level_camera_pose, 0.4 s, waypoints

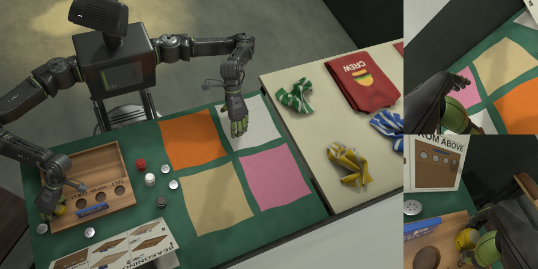R -400 1153 234, -1 100 0, -47 0 -88, 36, tips 15 22 125, 24 73 126, 7 72 126, -10 43 56, -22 42 51. L 220 1010 555, 0 100 0, -38 0 93, 96, tips 15 12 123, 21 -106 124, 4 -106 125, -13 -107 122, -28 -104 102. Base. Camera 1216, 10 89 44, 99 -11 0
R400788309499600500453500412036t500500500i500500500m500500500r500500500l500500500 L555752389500600500462500593096t500500500i500500500m500500500r500500500l500500500 B500500500

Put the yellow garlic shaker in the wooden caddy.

R400788309499600500453500412053t500491500i500508500m499509500r500498506l500499504
